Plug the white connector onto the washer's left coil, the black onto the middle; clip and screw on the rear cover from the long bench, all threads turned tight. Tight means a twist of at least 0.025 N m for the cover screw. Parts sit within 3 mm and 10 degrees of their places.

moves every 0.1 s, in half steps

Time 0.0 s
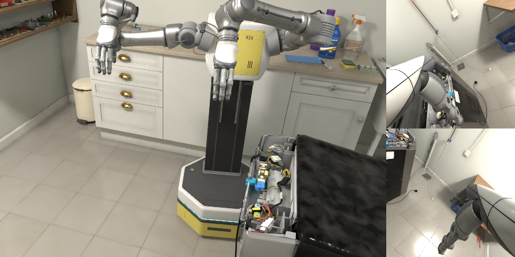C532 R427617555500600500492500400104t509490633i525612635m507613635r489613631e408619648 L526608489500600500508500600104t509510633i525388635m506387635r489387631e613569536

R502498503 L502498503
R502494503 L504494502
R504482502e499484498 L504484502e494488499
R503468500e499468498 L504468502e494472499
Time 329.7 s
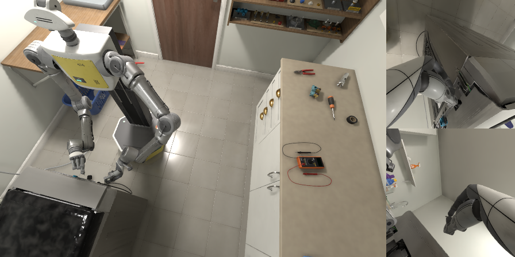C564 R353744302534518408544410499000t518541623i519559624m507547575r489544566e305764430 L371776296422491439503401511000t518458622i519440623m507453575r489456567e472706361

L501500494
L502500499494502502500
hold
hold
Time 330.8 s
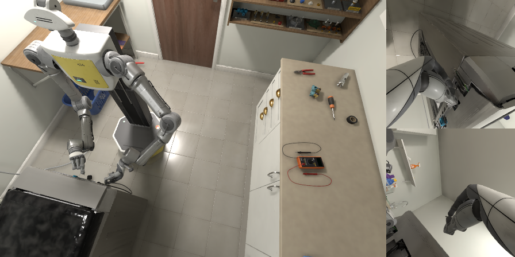C564 R353744302534518408544410499000t518541623i519559624m507547575r489544566e305764430 L371776294421487440505401515000t518458622i519440623m507453575r489456567e473713366

L496498498
L496496498
L493496497500496500500
L493496497501490502500
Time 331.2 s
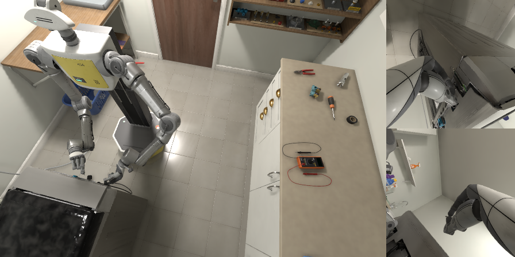C564 R353744302534518408544410499000t518541623i519559624m507547575r489544566e305764430 L370776293422487439505401515000t518458622i519440623m507453575r489456567e472713365

L493496500500480504500
L493498504500470504500
L494500506500464504500
L493498504502464506500
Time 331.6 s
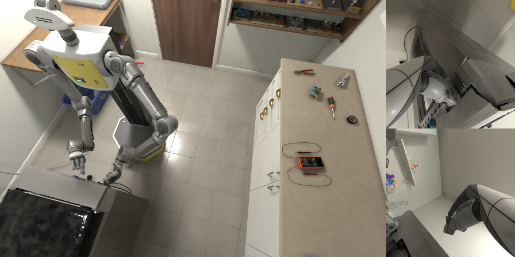C564 R353744302534518408544410499000t518541623i519559624m507547575r489544566e305764430 L370776293437485424505401516000t518458622i519440623m507453575r489456567e468712361

L496498505502468503500e474518489
L496498505502476503500
L497498502501486502500
L497498502
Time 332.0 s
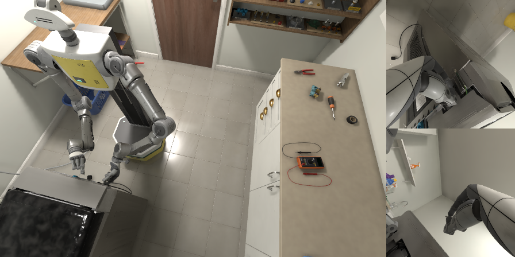C564 R353744302534518408544410499000t518541623i519559624m507547575r489544566e305765430 L370776292449485416504401515000t518458622i519440623m507453575r489456567e464715359

hold
hold
R488498515 Lt500499500i500501500
R473498529e463506519 Lt500499500i500500499
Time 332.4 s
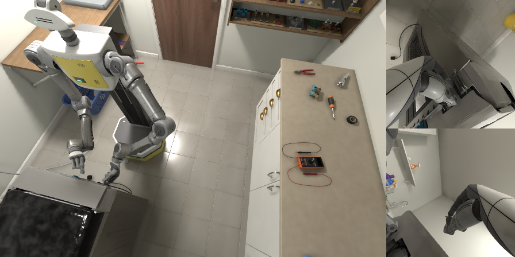C564 R352744303534518408544410499000t518541623i519559624m507547575r489544566e305765431 L370776292449485415505401515000t518458622i519440624m507453575r489456567e464715359

R454498551e434510538 Lt500501500i500499500
R438498566
R428500577 Lt500502500i500498500
R426500581 L500498504t500502500
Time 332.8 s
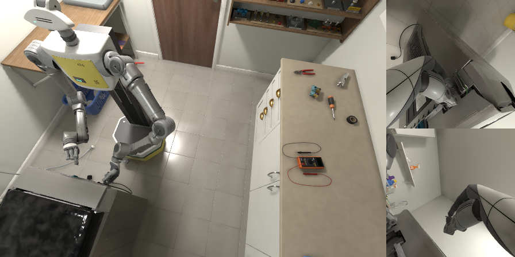C564 R339744317534518408544410498000t518541623i519559624m507547575r489544566e291767443 L370776293449485416504401515000t518459622i519439623m507453575r489456567e464715359

R431502573498500504500 L503498508t499505500i499495500
R439502561497502509500 L503498515m500500502r500500502
R451508539493506519500 L506498527r500500503
R465512520490508525500 L509498540m500500502
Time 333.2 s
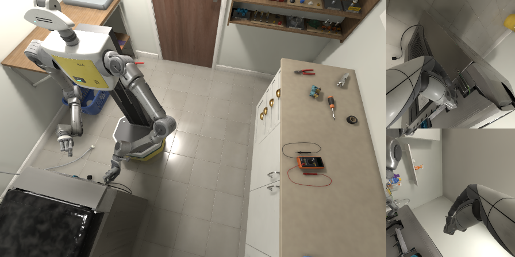C564 R327745328529518406553415500000t518541623i519559624m507547575r489544566e280766456 L371776297449485415504401515004t517464622i518434623m507453577r489456570e465715361

R475514506489510531500 L511498550t500501500m500500502r500500502
R479514501490510533500 L511498555498500501500m500500502
R478516500489512535500 L509498544m500500502
R478516500489512535500 L507498529m500500502
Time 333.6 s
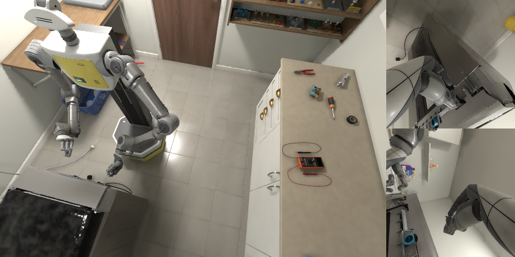C564 R322749327517517403572431501000t518541623i519559624m507547575r489544566e276765458 L374776306449484415505401515005t517464622i518434623m507453579r489456571e469716365

R478516500489510535500 L501498513
R478516500489508535500
R477516501489506535500 L497498502
R477514501491506534500 L494498502502498503500
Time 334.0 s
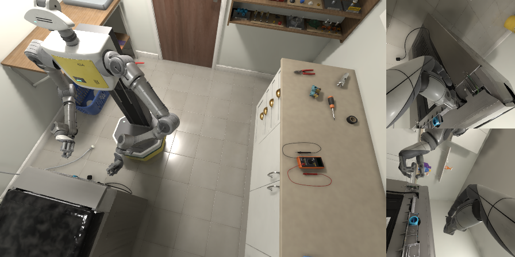C564 R317752327508512401588452501000t518541623i519559624m507547575r489544566e271764458 L374776307449484415505401515005t517464622i518434623m507453580r489456571e470717366

R477514501491506534500 L484494501507496510500e490502492
R479516501491506537500 L472490501509494518500
R478518502491506537500 L462488501514492525500
R477516501491506537500 L457488499516490528500
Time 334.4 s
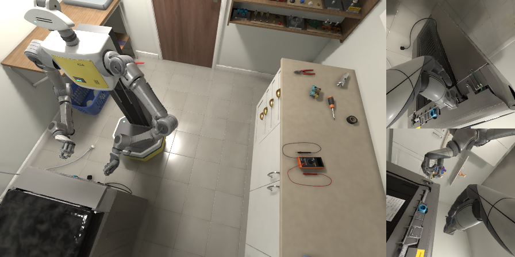C564 R312756327501506400597477499000t518541623i519559624m507547575r489544566e265762458 L368775306456484412519402508005t517464622i518434623m507453580r489456571e467719365

R477516501491504537500 L454486499517490530500
R478514502492502536500 L451484498518488531500
R476514504492500536500 L451484498519488533500
R476514504492500536500 L451484501518490531500
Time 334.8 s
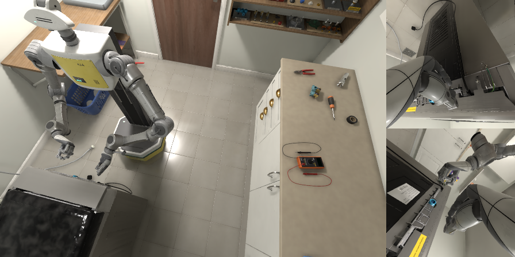C564 R307759327499499400600503499000t518541623i519559624m507547575r489544566e257759458 L358772305467487406541409498005t517464622i518434623m507453580r489456571e462724365

R478516502492500536500 L454484506520490530500
R478516502491500537500 L454484510520490530500
R476516504492500539500 L455484512520492530500
R476516504493500538500 L457484514521492529500e472520501
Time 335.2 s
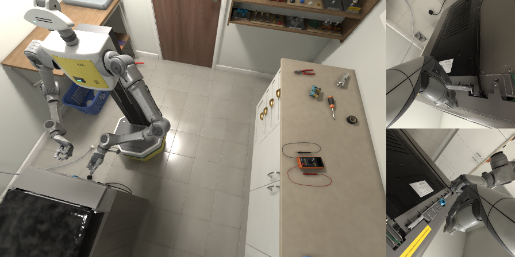C564 R302762327499492400595531497000t518541623i519559624m507547575r489544566e248755456 L349769307476495403560421489005t517464622i518434623m507453580r489456571e456730366

R475514502492498536500 L455484515521492529500e472520501
R478514502492496536500 L455482515520490530500e470524505
R476514504495496537500 L456482517521490529500e469528508
R478514502496494538500 L455482515521492529500e468526509
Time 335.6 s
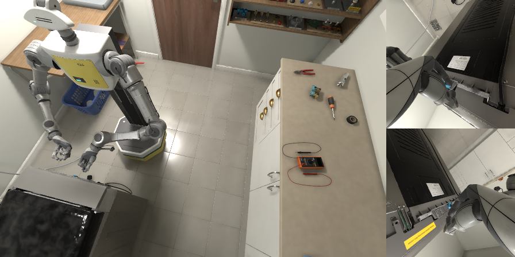C564 R298765327504488401584554497000t518541623i519559624m507547575r489544566e236747452 L339766310483506402577438483005t517464622i518434623m507453580r489456571e450735367

R478514502496494538500 L455482515521492529500
R476514504495494537500e408396417 L457482514523492528500
R472514504495494537500e438414433 L455482512525492527500
R477514505495494537500 L454480513523494528500
